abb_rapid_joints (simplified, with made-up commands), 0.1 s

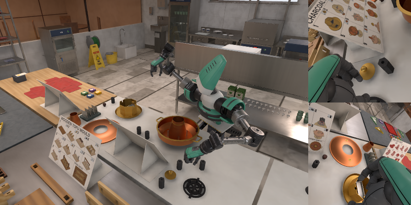R joints 156 53 -81 93 93 -115 52, 449 -260 418, 1 0 -100, 97 -25 1, 28, tips 15 17 124, 15 77 125, 7 43 74, -10 40 66, -21 39 60. L joints 106 65 -72 73 111 -77 -40, 613 369 132, 3 -4 -100, -66 75 -5, 15, tips 15 -26 125, 15 -68 126, 7 -43 74, -10 -40 66, -22 -39 60. Torso joints 134. Base. Camera 1225 979 981, -46 -75 -48, -85 52 0
T_ROB_R: MoveAbsJ [156.4,52.6,-81.0,93.2,92.7,-115.2,51.9], v10, fine, tool0;
T_ROB_R: g_MoveTo 28.2;
T_ROB_R: Set_thumb [15.1,16.8,124.1];
T_ROB_R: Set_index [14.8,76.7,125.0];
T_ROB_R: Set_middle [6.5,43.2,73.8];
T_ROB_R: Set_ring [-9.9,40.3,65.6];
T_ROB_R: Set_little [-21.2,38.9,59.6];
T_ROB_L: MoveAbsJ [106.2,65.4,-72.1,73.5,110.6,-77.0,-40.4], v10, fine, tool0;
T_ROB_L: g_MoveTo 15.0;
T_ROB_L: Set_thumb [15.3,-25.9,124.6];
T_ROB_L: Set_index [15.3,-68.2,125.9];
T_ROB_L: Set_middle [6.5,-43.5,73.8];
T_ROB_L: Set_ring [-9.8,-39.9,65.9];
T_ROB_L: Set_little [-21.5,-38.6,59.6];
Set_torso [134.0];
Set_base [0.0,0.0,0.0];

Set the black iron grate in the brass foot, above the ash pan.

T_ROB_R: g_MoveTo 28.8;
T_ROB_R: Set_thumb [15.2,17.0,124.0];
T_ROB_R: Set_index [14.8,76.2,125.0];
T_ROB_R: Set_middle [6.5,43.2,73.9];
T_ROB_R: Set_ring [-9.9,40.4,65.4];
T_ROB_R: Set_little [-20.9,39.0,58.7];
T_ROB_L: MoveAbsJ [106.0,60.0,-73.4,56.8,112.8,-84.3,-57.7], v800, fine, tool0;
T_ROB_L: g_MoveTo 14.9;
T_ROB_L: Set_thumb [15.0,-25.8,124.5];
T_ROB_L: Set_index [15.4,-68.3,125.6];
T_ROB_L: Set_middle [6.5,-43.5,73.9];
T_ROB_L: Set_ring [-9.8,-39.9,66.0];
T_ROB_L: Set_little [-21.2,-39.4,59.9];
Set_base [0.0,0.1,0.0];
